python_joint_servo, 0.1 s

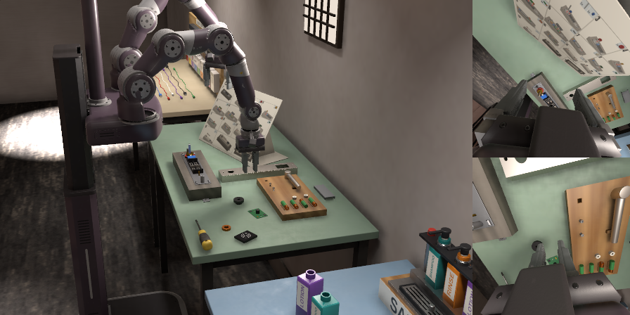R joints -7 43 32 86 3 18 -86, 449 -141 114, 0 2 -100, 100 0 0, 27. L joints 15 26 6 107 1 41 32, 433 289 314, -1 -1 -100, 73 -68 0, 94. Torso joints 858. Base. Camera -87 -1997 938, 23 90 -38, 97 -25 0
right.servo_j([-0.114, 0.748, 0.566, 1.509, 0.050, 0.312, -1.500])
right.gripper.move(0.027)
left.servo_j([0.266, 0.456, 0.099, 1.875, 0.010, 0.719, 0.550])
left.gripper.move(0.094)
torso.move(0.858)
base.move(0.000, 0.000, 0.000)

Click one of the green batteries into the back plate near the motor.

right.servo_j([0.030, 0.834, 0.513, 1.401, -0.009, 0.386, -1.588])
left.servo_j([0.265, 0.456, 0.099, 1.874, 0.008, 0.720, 0.552])
